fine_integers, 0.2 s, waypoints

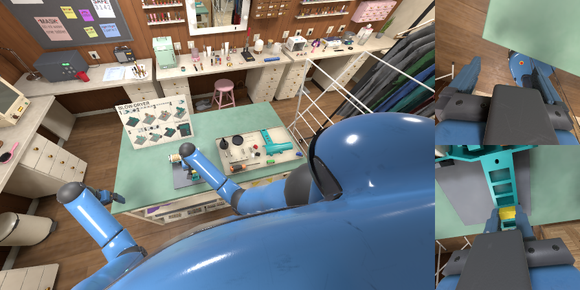R 463 -51 79, 0 0 -100, -19 -98 0, 29. L 441 371 121, 1 0 -100, 1 -100 0, 94. Base. Camera 95 -30 860, 50 -23 -83, -42 -91 0
46347,-5141,7943,31256,-2992,54,2888,44108,37080,12093,31395,102,80,9400,0,0,0

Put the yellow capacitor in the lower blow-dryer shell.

46365,-5136,7414,31257,-2994,62,46,44115,37090,12084,31394,101,79,9400,14,12,1
